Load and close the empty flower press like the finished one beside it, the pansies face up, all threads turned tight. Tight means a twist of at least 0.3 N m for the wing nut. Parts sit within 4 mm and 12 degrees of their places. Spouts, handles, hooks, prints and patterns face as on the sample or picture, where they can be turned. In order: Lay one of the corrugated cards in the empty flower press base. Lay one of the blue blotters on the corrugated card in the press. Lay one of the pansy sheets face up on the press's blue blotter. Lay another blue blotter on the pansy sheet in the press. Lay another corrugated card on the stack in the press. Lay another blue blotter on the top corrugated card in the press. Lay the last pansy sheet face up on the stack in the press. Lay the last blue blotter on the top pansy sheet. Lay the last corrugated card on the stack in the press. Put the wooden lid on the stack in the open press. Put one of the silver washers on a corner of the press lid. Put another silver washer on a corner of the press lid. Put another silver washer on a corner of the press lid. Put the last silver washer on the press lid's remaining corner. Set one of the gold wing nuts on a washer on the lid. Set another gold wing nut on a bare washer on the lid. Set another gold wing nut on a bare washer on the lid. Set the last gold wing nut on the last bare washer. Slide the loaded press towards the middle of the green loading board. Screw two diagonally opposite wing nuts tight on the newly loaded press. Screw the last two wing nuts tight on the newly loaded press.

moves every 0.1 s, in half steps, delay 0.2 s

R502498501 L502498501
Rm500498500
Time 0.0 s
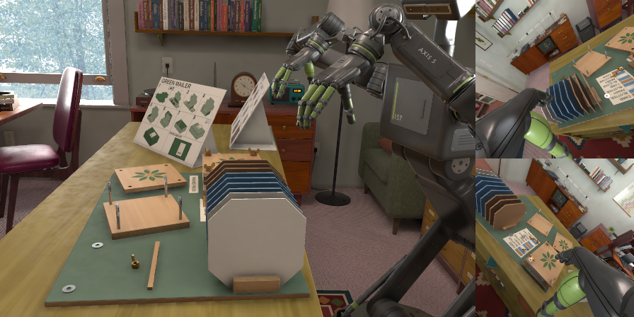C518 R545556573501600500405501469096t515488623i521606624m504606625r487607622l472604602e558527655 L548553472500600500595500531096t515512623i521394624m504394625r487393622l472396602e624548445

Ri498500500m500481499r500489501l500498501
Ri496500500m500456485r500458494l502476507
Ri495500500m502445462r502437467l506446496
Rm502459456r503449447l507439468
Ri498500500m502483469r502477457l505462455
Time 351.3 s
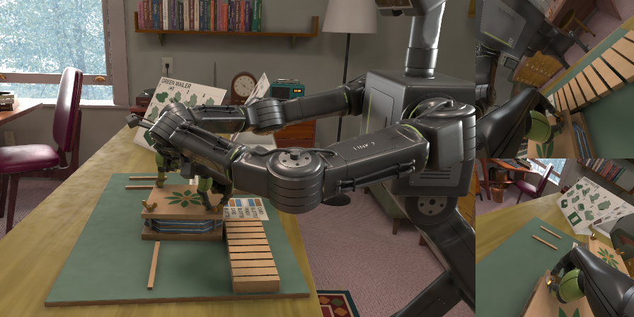C518 R452607518481598499492500600003t513534623i516560625m506544567r490540559l479540554e522567541 L489606481491596528405500469005t516467624i516438625m507455565r490458558l478459552e527566418

R500480504508396484500e498492596 L506480505484390487500t500502500i500499500m500500501r500500501l500501501
R499482502510394485500t501498500i499501500m500500502r500500502l500500502e505492588 L502480505488386485500t499502500m500502504r500501504l501502503
R500486500514398487500i499502500l500498503 L500484504492390485500m500501507l500500503
R500486500514402489500t502498501m500500502r500499503 L498486504495392484500m500500505l501501504
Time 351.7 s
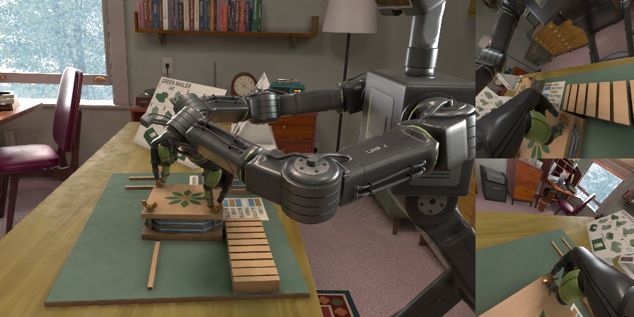C518 R452603518494600495429499570007t513531624i516562625m506544568r490540561l479541555e521563562 L490602481486599508452500413008t516469624i516437625m507456565r490458558l478459553e533564404

R500490500514404494500m500500502r500500502l501499503 L498490504500398482500m500500503r500502504l500500503
R501494498515408497500m500500502r500500502 L499494502502402483500i499500500m500500502
R503498499514410498500m500500502r500500502 L500498500505404482500m500500502r500501503l500500502
R504498500514412503500m500500502r500500502l500500501 L500498500509404482500m499500502r500500502
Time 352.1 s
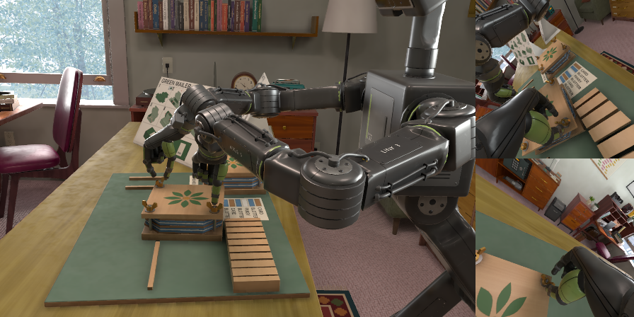C518 R451602518500600504401500514010t514529624i516564625m506543571r490540564l479539558e523562572 L489601481495600499517500401008t516470624i516437625m507457570r490460563l478460557e537562397

R504498500513412505500m500500502 L499498497513402484500m499500502
R504498500512410506500m500500502 L500498496516402486500m500500502r500499501l501500501
R506500501513408509500 L502498496520402488500
R508500502512408513500 L502500496522400491500m500499502l500501501
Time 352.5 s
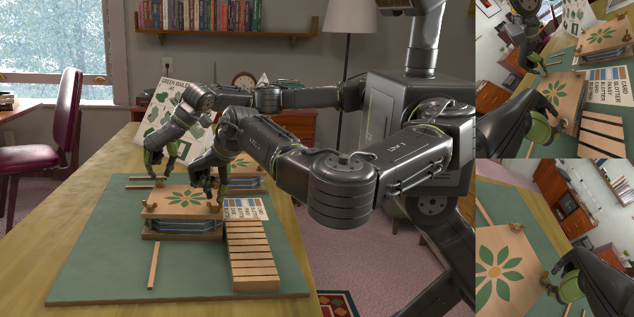C518 R452601517491599513418500443010t515529625i516564625m507543573r490540566l479539560e526563582 L489601481506599509583500444008t516470624i515436625m506457573r490460565l478460558e540561393

R507498504509408513500 L505500496522400496500l500501501
R506498505506406514500 L506500496522400500500
R504498505503406515500 L507498499522400505500
R504500505501406516500 L506500501520408505500
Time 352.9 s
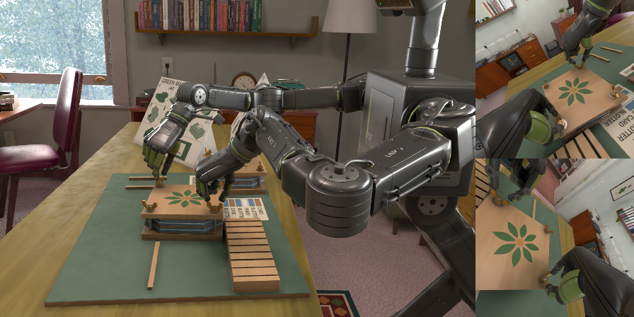C518 R452601518473596508473500404010t515529625i515564625m507543574r490540566l479539560e527565584 L489601480495596528599501514008t516470624i515436625m506456574r490460566l478461560e538566396

R504500506500408513500 L504498500512444504500
R504498506498412513500
R504496502497436510500 L503500499
R504498497498470504500
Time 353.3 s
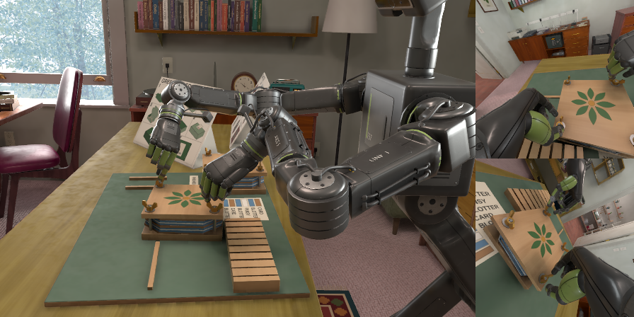C518 R452602519466593486539500408010t515529625i515564625m507543574r490540566l479539560e524565574 L489600480479593532584500555008t516470624i515436625m506456574r490460566l478461560e534570404

hold
hold
R503498504502500501500
hold
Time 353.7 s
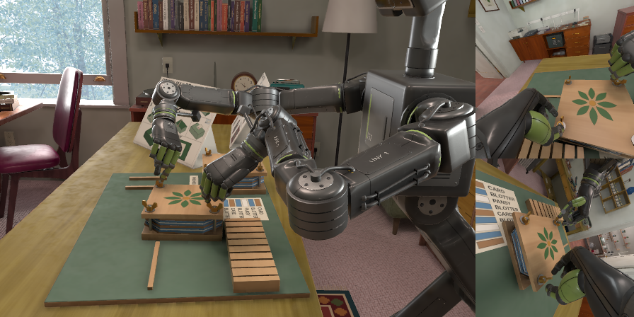C518 R452602518467592480551500414010t515529625i515564625m507543574r490540566l479539560e522563570 L489601480480593532584500555008t516470624i515436625m506456574r490460566l478461560e534571405

R502502501t501502499i500501500 L503502499
R503522499500502500500t501509498i501494499m500500499r500500499l500500499 L503522499
R503536499500510500500t500504500i500497500m499500500r499500500l500501500e504518509 L502538501498506499500e508510493
R503526499502538496500l500501500e515522541 L499526502493536496500t501489497i502511497m500500498r500500499l501500499
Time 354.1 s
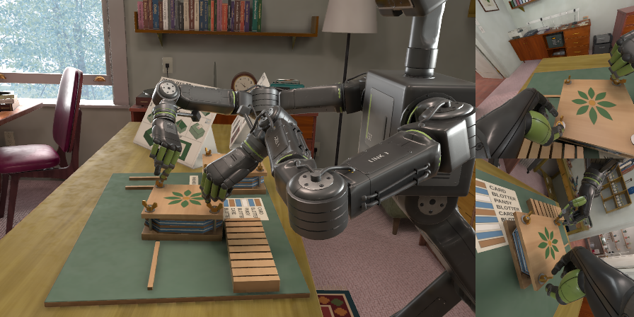C518 R452602518466592480551500414009t515530624i516565625m507543574r490540566l479539560e522563570 L489601480480593532584500554008t516470624i515436625m506456574r490460566l478461560e534571404

R504506497504566493500t500499500m500500501r500500501l500500501 L497504501487566495500t499498500i500503500m500500499r500500501l501500500
R505500496502582487500t501506498i500495498m500500499r500500499l500500499 L497496501482582495500t501485495i502514495m500500498r500500499l500500499
R501496494500588487500t501508498i501491498m500500497r500501498l500500498 L496494503481588497500t502473488i505525488m500500497r500500497l500500497e519466463
R500496496497590487500t502510497i501490497m500500497r500500497 L496496503481590502500t502468485i506530484
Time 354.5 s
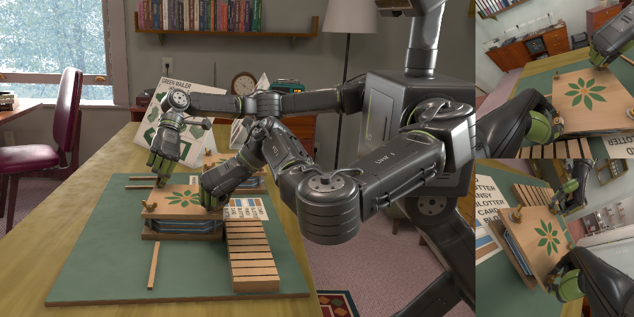C518 R452607518466594494519501402005t514533624i516563625m506543574r490540566l478539560e525567577 L489607481493595529597500524005t517468624i515439625m506456573r490460566l479461559e537570399

R499496497496590487500t503511497i501490497m500500497r500500497l501500498e505502512 L498496504481590506500t501471487i505528486m500500497r500500497e509466482
R498496499493582487500t504512497i502490497m500500498r500501498l501500498e502522492 L498494504483582507500m500500497r500500497l501499498
R498496499495550493500t504512496i502488496m500500498r500501498l501501498 L499494502491550504500i505527487m500500497l501499498
R500496500498518499500t505514496m500500498r500501498l500501498 Lt498474489i504525489m500500497r500500497l501499498
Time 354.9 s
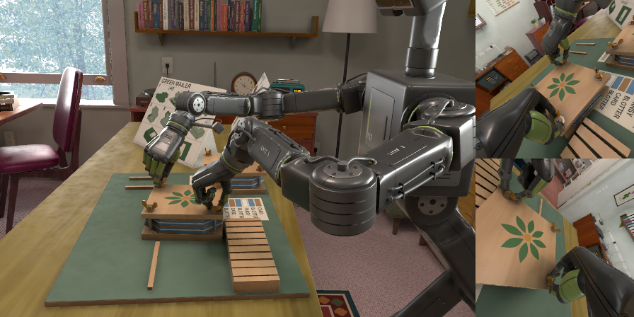C518 R452607518480597512450500414003t512534624i516560625m506543570r490540562l479540557e528569583 L489607480507599512589500454002t519465623i517441624m506456569r490460562l479461556e540561393

R502496501t505515495i501487495m500500498 Lt497476490i503522490m500500497l500500498
R502496501500502500500t505516495i501486495m500501498r500501498l500500498 Lt497479492i504520492m500500497r500499497l500500498
Rt506517495i502485495m500501498 Lt496482493i502517493m500500497l500500498
Rt506518494m500500498r500501498 L504496505t496484495i498515494l500499498
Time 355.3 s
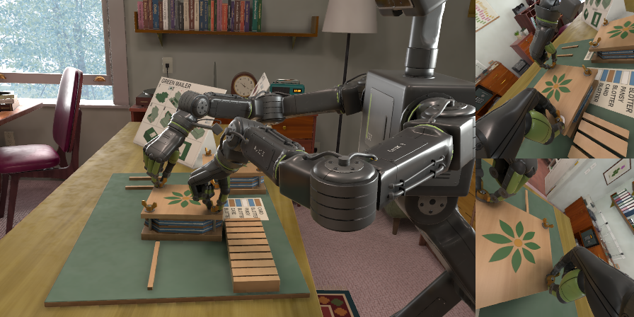C518 R452607517482598512443500418003t512534624i516559624m506544568r490541560l478541555e528570583 L488607480507599511585500448002t519466624i521441625m506456565r490460559l479460553e540561392

R501496503498510499500t506520493i503484494m500500498l500501499 L504496505499510502500t497487496i497512495m500499498r500499499
R498496504488544487500t506521493i503482493m500500498r500501498l500501498 L504496505491540509500t501490497i500509497
R496496503481576479500t506519493i502483493m500501498 L507496508484570514500t501491497i500508497r499499499l500499499e492486507
R498496504483592485500t506517494i501484494m500501498r500501498 L507496508486584513500r499499499e490490511
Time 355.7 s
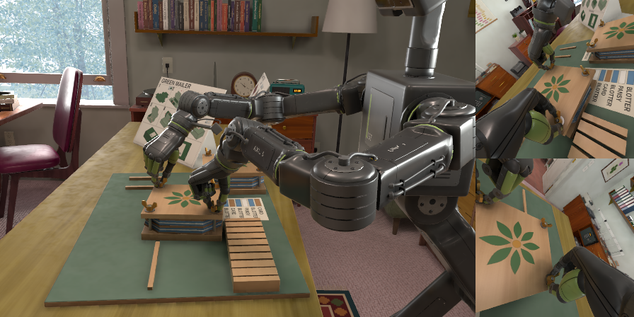C518 R452607518487599511432499426002t512535623i518560625m506544565r490542558l478541553e528570582 L489606481505600507578501437003t516466624i516441625m507455563r490458557l478459551e540561393

R499496502489586495500t507515495i500487495l500500499e493510474 L508496506493588510500t497489497i502511497e488500514
R501496503496554500500t507514496i500489496m500500499 L504498505497590510500t495486496i502515495
Rt508514496i500490497 L504496505499582511500t495484495i503517494
Rt508513496i500491497m500500499 L504496502499550506500t495486495i503515495r500499500
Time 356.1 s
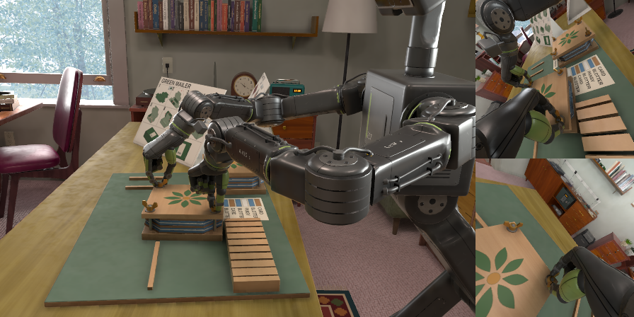C518 R451607517498600505404500470003t511534624i517558625m506545564r490543556l478541551e527571579 L489606481499600499535500406003t520466624i516440625m507455563r490458556l478458551e538559394

L504498502499520502500t494488496i503513496
Rt509512497i501492498 Lt493490497i502511497
R501496503500502500500t509511497i501494498 Lt492493497i501509497
Rt509510498i500494498 L504498502500500500500t493494498i501507498m500500501l500500501
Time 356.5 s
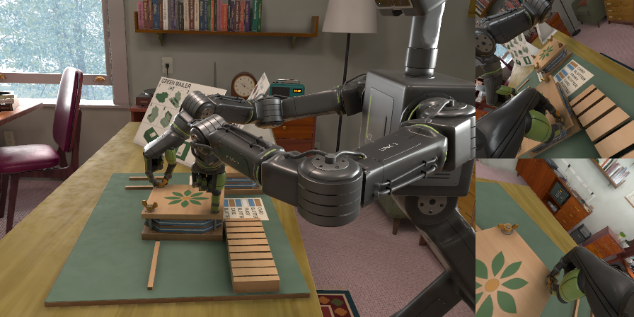C518 R451607517498600505404500474004t511534624i516559625m506545563r490543556l478541551e526571578 L489606481495600500505500400003t520466624i516440625m507455562r490457556l478458551e536562398

Rt508509498i499496498 Lt494495499i501506499m500500502r500501501l501501502
R501498503500508500500t507507499i499497499m500500501 L502498501498510499500t495496499i501504499m500501504r500501503l501501503
R501498503500538500500m500499502r500499501l501500501 L502498501498542495500t495497499i501503499m500501504r500502504l501501503
R501498503500568500500t508509498i500495499 L501498503498574490500m500501504r500501504l500501503
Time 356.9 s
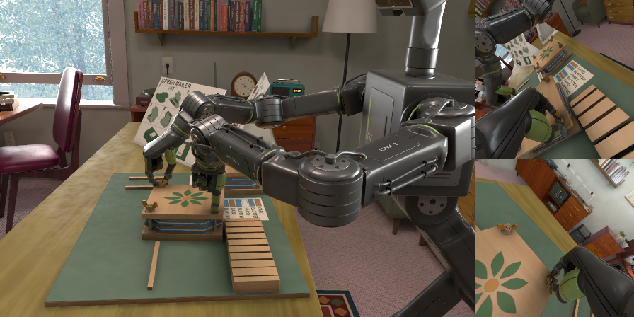C518 R451607518498600505403500475004t512533624i516559625m506545563r490543556l478541551e526571578 L489606481495600500504500400004t519467625i515440626m507455564r490457557l478459552e536562398

R500498504493582501500t503509498i500494498 L500498504499588493500t496497499m500500504r500501503l500501503
R502498505490578502500t504508498 L502498505501584498500t495498499i500503499r500501502e459492580
R502498505495548502500t504507499i500497499 L504498505499552502500m500500503r500501502
Rt506505499i500498500m500500502r500500501l500499501 L506498501499520502500t491497499i501504499m500500501r500500501
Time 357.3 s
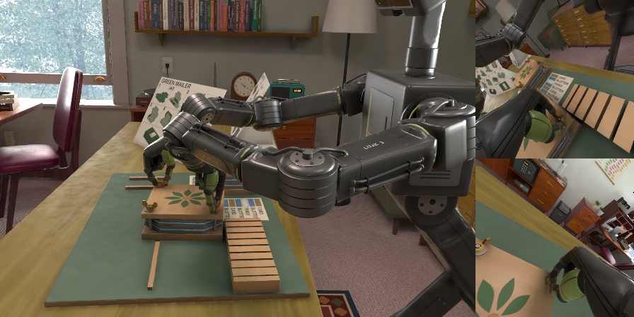C518 R451607518500600501404500528004t510533624i516558625m506544564r490542557l479541552e524572569 L488606482501600501448501414004t525466624i515439625m507456569r490459562l478460556e528563413

Rm500500503r500499502l500499502 Lt489493498i501508498m500500499r500499499
Rt506505499i499500500m500500503r500499503l500499502 Lt490491498i502511497m500500497r500499497l501499498
R504498502t506504500m500500503r500499503l501499502 Lt490490498i502512497m500500497
R504498502498508499500i499501500m500500503l501499502 L504498500498496499500t490488497i502514496m500500497r500500497l501499498
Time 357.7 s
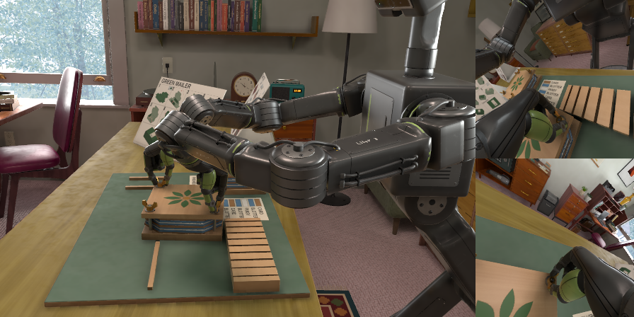C518 R451607518500600500406500535004t509532624i517558625m506544567r490542559l478540553e524572567 L489606482500600501442501419004t526467624i515438626m507456570r490459562l478460556e527562414

R503498504495532502500r500500502l500500502e495494479 L505498498498472499500t490489497i502512496m500500497r500499497l500500498
R503498504491558504500i499501500m500500502r500500502l500500502 L505498496497448501500t490491498i501509498m500500497l500500498
R505498503491570509500m500500502l500500502 L506498496499436502500t491493498i501507498m500499498
R505498503492566507500r500499502 L505500498500438500500t493495499i501506499m500499500r500500501
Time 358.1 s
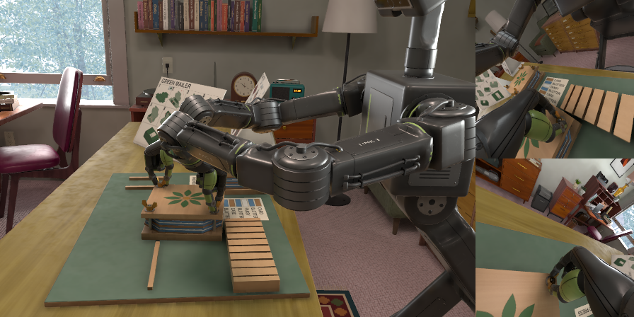C518 R451607518499600497413500549005t508531625i517558625m506544570r490541562l479540556e523572566 L489607482500600500454500411003t523466625i515440625m507456566r490458558l479459553e528562412

R504498502495540504500 L504500500500462500500t496496499i501505499m499500502l500500502
Rt507502500m500500501 Li501504499m499501504r500501503
Rl500500501 Lt498497499m500501504r500501503l501501503
Rt509503500 Lm500500503r500501503
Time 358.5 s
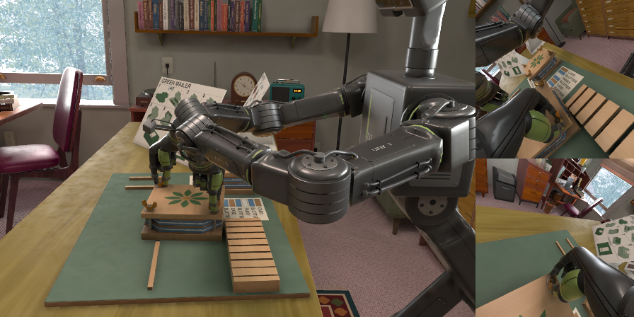C518 R451607518492600495437499578004t506533624i517560625m506544572r490540564l479539558e523572557 L489606481500600500487500401004t517467625i515439626m506456567r490458559l478459554e533563402

R504498502499510502500 Li500503499m500500503l501501502
R504496505495542506500 Lt499497499r500500502l500500502
R504494505494564508500m500500501 Lm500500502
R505494503496548507500 Lr500500502l500500501
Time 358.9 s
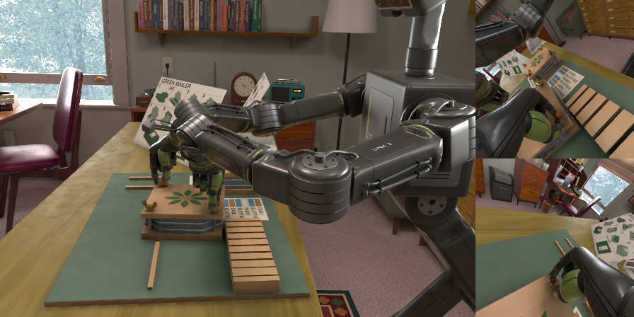C518 R451607518490599494447500585004t504533623i517559625m506544572r490540564l478539558e522572554 L489607481500600500487500401004t517467625i515439626m506457571r490459562l479460557e533563402

Rt514501501 Lm500500501
L504498502m500500501
Ll500500501
R504494500501494498500 Li500502500
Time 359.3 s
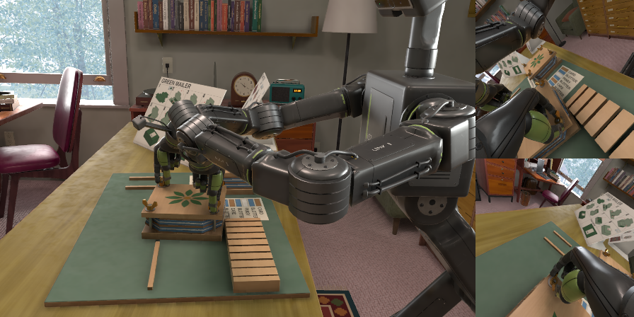C518 R451607519486599495464500593003t499534622i517560625m506544573r490540564l478539558e522572550 L489607481500600500487500401004t517467625i515439626m506457572r490459564l479460558e533563402

R505496503504460493500t517503502i499498499m500500499l501500499e499498538
R509496505508426488500t516504501i499496499m500500497r500501498l501500498 L504498502500508500500t499498500
R506496505511410488500t513507500i500495499 L500496504500544500500t500499500i500501499
R505498503512416490500t509508499i500494498m500500497r500500497l500500498 L497494505500582500500t500502500i500499499e458492578
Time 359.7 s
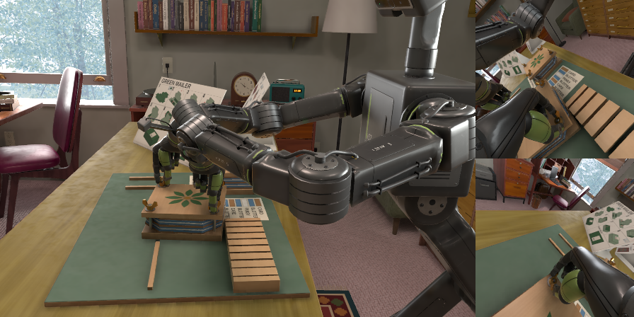C518 R452607519492600494438499579004t507533623i517560625m506544572r490540564l479539558e523572558 L489607481500600500485500401005t516467625i515439626m506457572r490459564l479460558e533563402

R504500502507448495500m500500497r499500497l500500498 L496496507500600500500
Rt502506499i500496499m500500497 L498496508502594501500
Rt500505499i500497499r500501499l500501499 L502494505502558501500t492501500i500501500
Rm500499500r500501500 Lt486501500
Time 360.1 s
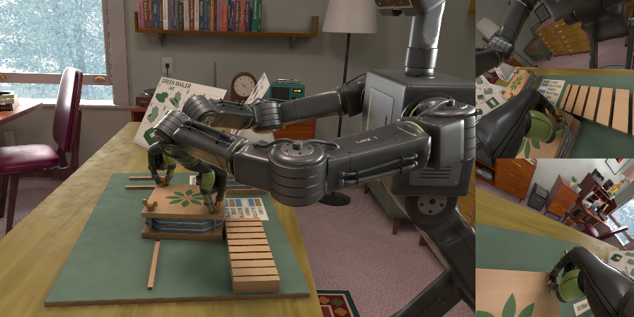C518 R453607519498600498412499547004t513533624i516560625m507544568r490541560l479540555e524573567 L488606482500600500429500430007t530469624i515436626m506456572r490459564l479460558e525562420

Rt501504499i500498499m500500502r500500501l500500501 L505496498t480501501
Ri500498500r500500502
Rt501503499i500499500m500500502l501499502 Lt475501500i501503499
Rt501504499i500498500m500500502r500500502 L505496498498494499500
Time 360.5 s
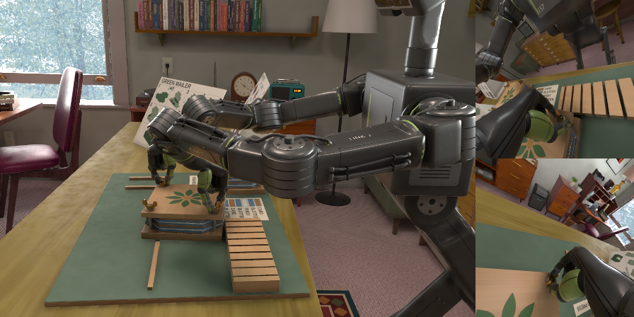C518 R453607519499600498412500548004t513533624i516560625m507544569r490541561l478540555e524573567 L488606482500600501424500435008t534469624i515436626m506456572r490459564l479460558e524561422

L507496495498458499500t470500499
R502498501t501503500 L508494493498424499500t471501499e527502424
Rl500500501 L507494495500410500500t472499498i500501500
Rt501502500i500499500 L505492498500420500500t477500497i500500499
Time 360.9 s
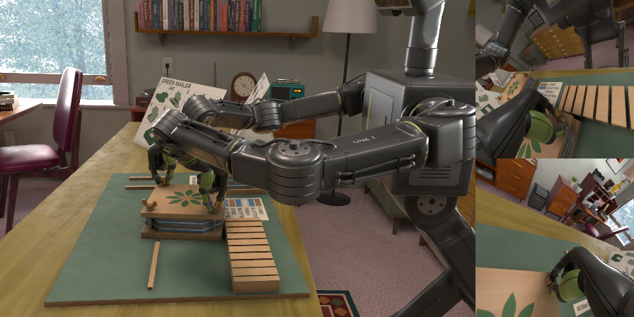C518 R453607519498600498412500548004t513533624i515561626m507544571r490541563l479539557e524573567 L489606481500600500449500414010t520471625i515437626m506456572r490459564l479460558e528562412

R502494501t500500499l500500499 L504488502500454500500
R502484501t500498500i500501500l500500499 L500482504t488499497
R501470503t500496500i500503500 L500472504t494497498
R504460502t500496500i500503499 L500464504t498494498i501500500m500500502r500501502l500501501
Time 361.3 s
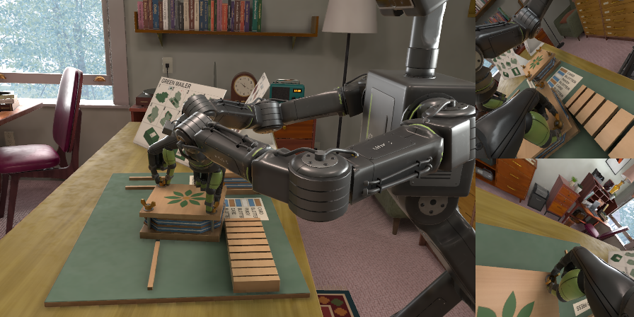C518 R453606519499600498412500548005t513533624i515562626m507544571r490541563l479539557e524572567 L489605481501600500485500401015t504476624i515435625m506456572r490459564l479460558e533562403

R504462502t501497500m500500501r500500501l500500501 L501466503t509491499i501504499m500500501r500501501
R515474501498494499500t502500500i500499500m500500502r500500502l500500502 L491476500500488500500t513490500i501506499m500500499r500500499l500500499
R552488499496478500500e513508549 L461490498500448500500t511501502i499499501m500500501r499500500l501500500e505484491
R587498501490460502500m500500502r500500502 L437498500501414498500t506495499i500506498m499500500e508480484
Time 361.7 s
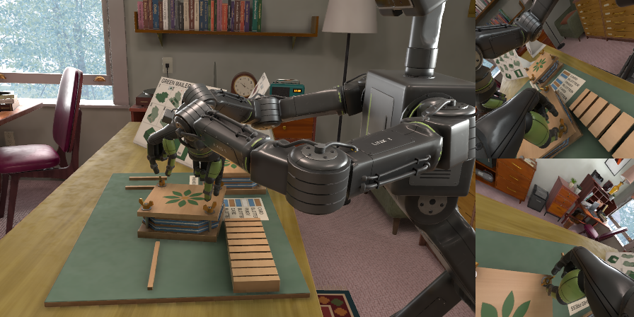C518 R453600519499600498412500547010t513529624i515565625m507544571r490541563l478539557e523569566 L489599481500600500485500401007t507469623i516438624m507457574r490460566l478461559e532559403

R599504503486440502500l501500501 L438500502501402498500t502504501i499498501m500500501r500500501
R595504503484430501500 L446498504503404499500m500500501
R582502501484436501500 L458500503502408501500
R572500499487450500500 L466500501500412500500t500501501
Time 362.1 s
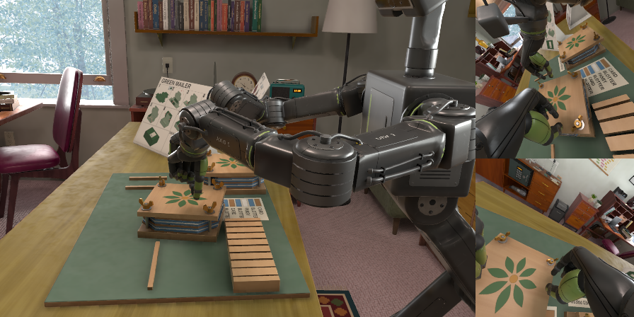C518 R470599519499599490401501515008t515530625i515563626m507544574r490541566l479539559e528574582 L477599481501600501545500410003t515467623i516440625m506457574r490460566l479461559e534555400

R566502498489460499500 L469500500501408498500
R564502497494470499500e522508523 L467500499503400499500e476534544
R550500499496482500500e522500527 L459500502502394501500
L451502500501394498500
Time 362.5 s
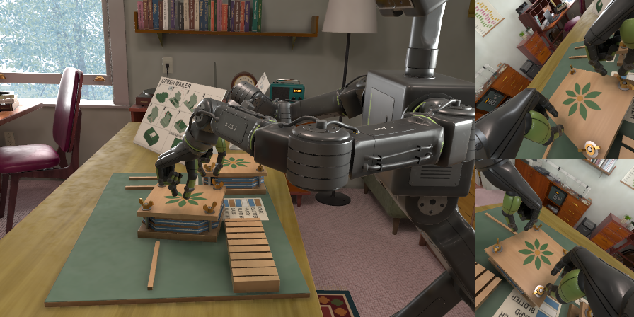C518 R485600518504598482402500480008t515530625i515563626m507544574r490541566l479539559e538578596 L468599481501600503591501458007t515469624i515438626m506457574r490460566l479461559e532551403

R505498503498498499500 L441496501500402500500
L438504502501412498500
L454500501500440500500
L483498498500472500500
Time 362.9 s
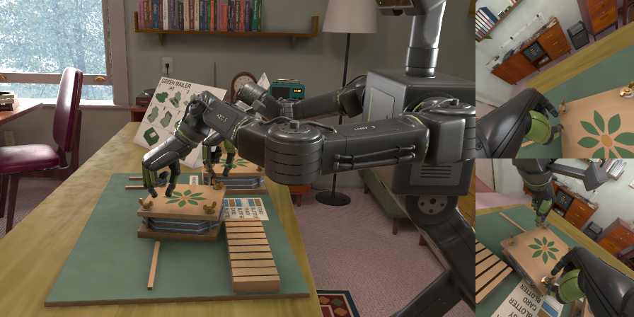C518 R490600518505598481403500474008t515530625i515563626m507544574r490541566l479539559e541578600 L457599482498600505595500531007t515469625i515438626m506457574r490460566l479461559e525555419

L500498496
hold
hold
R501498498
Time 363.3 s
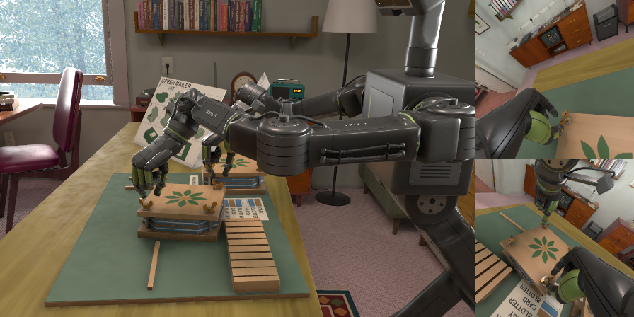C518 R490600518505598480403500474008t515530625i516563626m507544574r490541566l479539559e541578600 L452599482497600505587500549007t515469625i515438626m506457574r490460566l479461559e522555429

hold
R499498497
hold
hold
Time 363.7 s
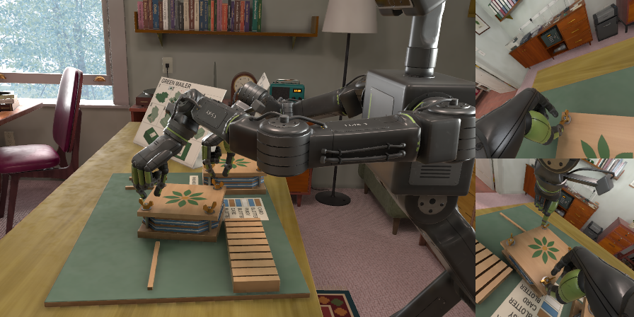C518 R490600518505598480403500474008t515530625i515563626m507544574r490541566l479539559e541578600 L452599482498600505587500549007t515469625i515438626m506457574r490460566l479461559e522555429

L500498500500502500500
L489500504498512499500
R504502497502500501500 L480506508496520498500
R501522494505500503500 L487524504498516499500
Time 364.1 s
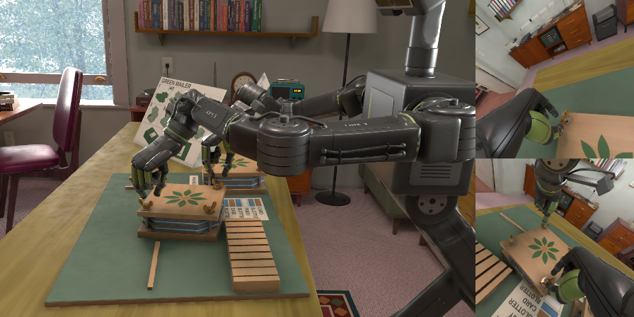C518 R490600518505598480403500474008t515530625i515563626m507544574r490541566l479539559e541578600 L452600482498600504588500547007t515469625i515438626m506457574r490460566l479461559e522555429

R500538491508506502500t500501500i500498500 L497540501t500498500i500501500
R503530495500538500500t501507498i501493498 L501530498t501493498i501506498m500500499
R505510498491574500500t500503500i500498500 Lt500499500i500501500m499500500
R507500499486590502500t501507498i501493498r500500499 Lt501493498i501506498m500500499r500500499
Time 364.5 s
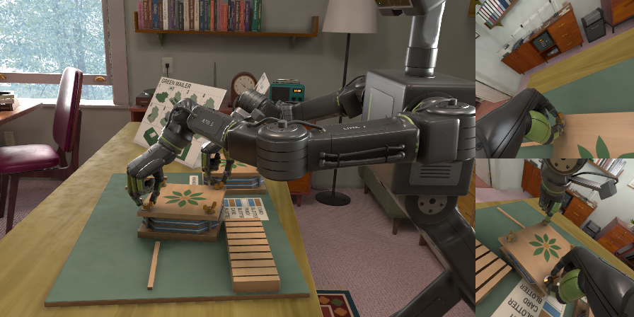C518 R489606517504599484402500479007t515531624i516562626m507544574r490541566l479539559e541580598 L449606483499600503592499539006t515468625i515438626m506457574r490460566l479461559e522558430

R507498499485592503500t502512496i502487495m500500497r500500497l500500497 L504496497t501488497i502511497m500500497r500500497l500500498
R504498500489580504500t503514495i502485494 Lt502482494i503516494
R504498500496566503500t505511497i501487496m500500497r500500497e474508444 Lt501484495m500500497r500500497l501500497
R505498498496560503500t508512497i501489496m500500497r500500497l501501498e456448467 Lt501486496i502512496m500500497r500500497
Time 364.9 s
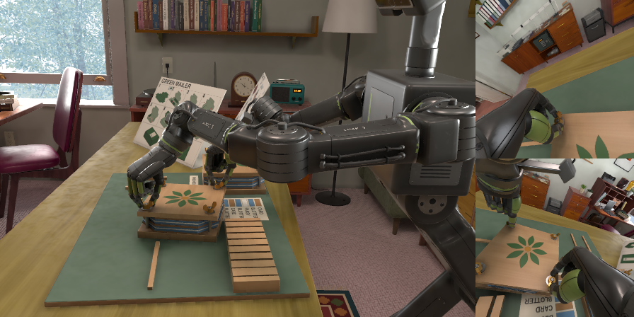C518 R490606517489596475409500541003t509534623i517559625m507544572r490541564l479539558e538587589 L449606483499600503592500539003t515466624i516440625m506457572r490460564l479461558e522558430

R505498503499542502500t510513497i501488496m500500497l501501498e460430491 Lt500488496i501510497m500500497l501499497
R504498506t513509499i501491497m500500497r500500497l501501498 Lt500489496i501509497m500500497r500500497
Rt513505500i500495498m500500497l500500498 Lt500490497i501507498m500500497l500500498
Rt513503501i499498499m500500497r500500497l500500498 Lt499492498i500506498m500500497r500499497l500500498
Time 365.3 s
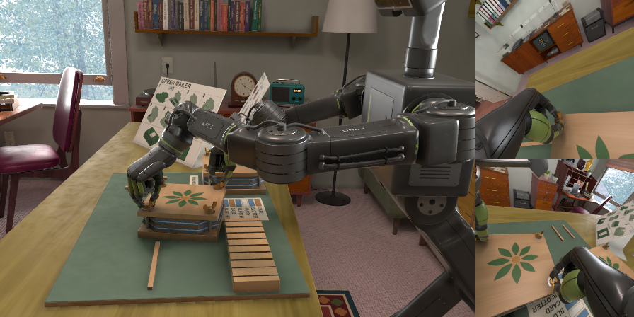C518 R489606516479595479428500570000t502537621i518554624m507544568r490541560l479540555e530580581 L449606483499600504592500539003t516467624i516441625m506456568r490460560l479460554e522559430

Rt513501502i499500500r499501498l500501498 Li500505498m500500497
R504500506503472499500t513500502i498501501r499501500l500501500e505466538 Lt500493498l500499499
R504502506506434496500t513500502i498502501m500500502r500501502l500500502 L503498499498502499500t500494498i501504499m500499499r499499499
R502504505510412494500m500500503r500500503l500499503e533462584 L502496501496532500500t500497499i500502500r500499500e503492481
